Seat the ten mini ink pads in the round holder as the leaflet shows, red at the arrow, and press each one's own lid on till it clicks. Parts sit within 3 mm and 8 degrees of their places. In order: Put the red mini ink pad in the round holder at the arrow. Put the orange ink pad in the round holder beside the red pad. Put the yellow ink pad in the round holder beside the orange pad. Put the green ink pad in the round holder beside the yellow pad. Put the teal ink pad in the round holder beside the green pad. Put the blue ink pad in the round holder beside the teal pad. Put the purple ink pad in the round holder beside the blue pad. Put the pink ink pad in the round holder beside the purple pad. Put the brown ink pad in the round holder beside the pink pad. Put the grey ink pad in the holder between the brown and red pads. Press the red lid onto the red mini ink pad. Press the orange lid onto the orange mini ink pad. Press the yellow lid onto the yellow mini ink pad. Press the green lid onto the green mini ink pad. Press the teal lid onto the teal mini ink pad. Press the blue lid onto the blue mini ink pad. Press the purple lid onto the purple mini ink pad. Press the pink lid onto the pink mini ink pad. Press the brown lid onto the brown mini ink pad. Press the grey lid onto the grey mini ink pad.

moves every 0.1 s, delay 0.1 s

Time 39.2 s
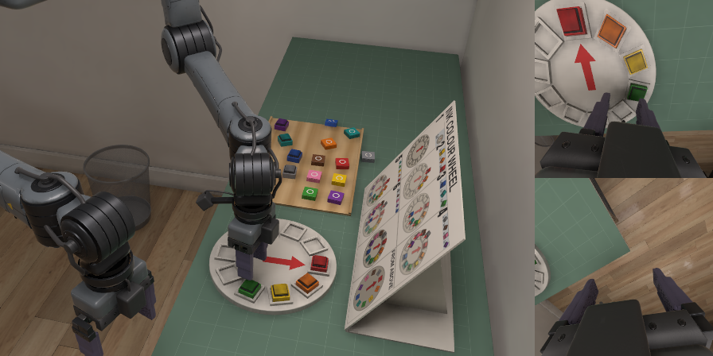C538 R449673376500600500447500415094e375622427 L496695440500600500459500409046e457623521

L509500553500491500500
L509500553501491500500
L509501553501491500500
L508501552500492500500
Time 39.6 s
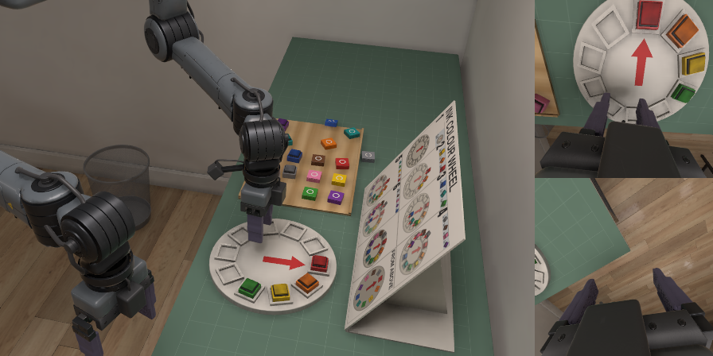C538 R449673376500600500447500415094e375622427 L500695463499600500472500404046e447622535

L508500552500492500500
L509500552500491499500
L509500552501491499500
L509500552501491500500e480496505
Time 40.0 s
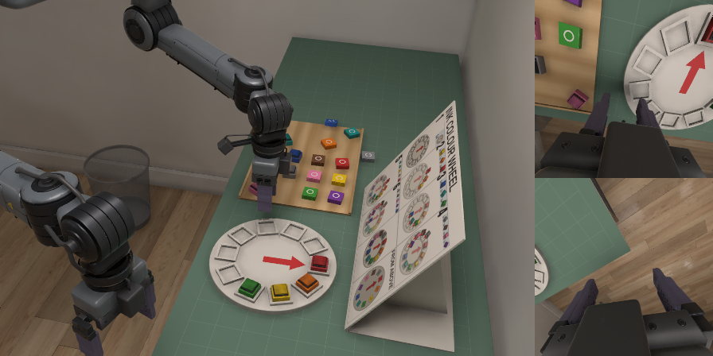C538 R449673376500600500447500415094e375622427 L503695486500600500485500401046e435620541

L509500552500491500500e482497499
L509500552500491500500e483497494
L509500552501492500500
L509500551501492500500
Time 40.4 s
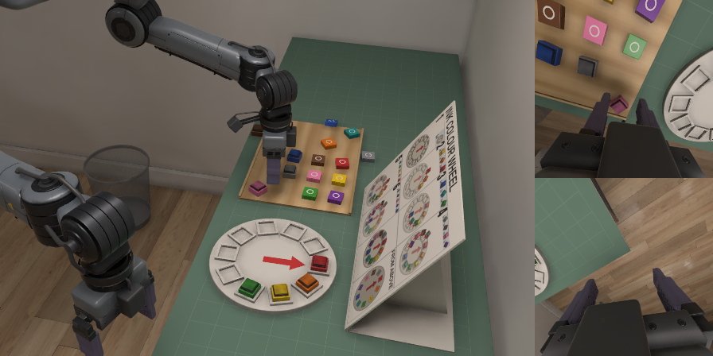C538 R449673376500600500447500415094e375622427 L507695510500600500498500400046e427618539

L509500552500491500500
L509500552500491500500
L508501552501491500500
L509500552501491500500
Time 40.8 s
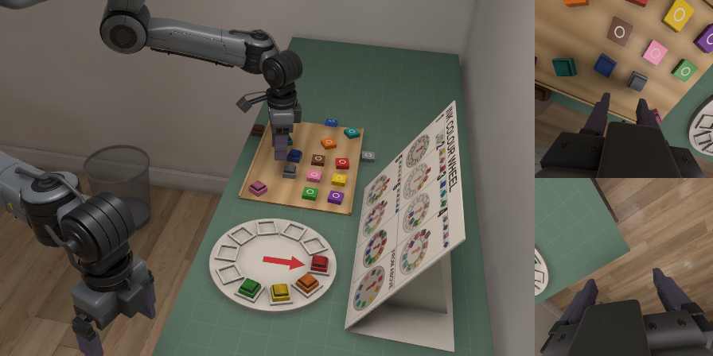C538 R449673376500600500447500415094e375622427 L510695532500600499511499401046e428620531

L508501549501491500500
L507503542500492500500
L506504532500493500500
L504505520501494500500
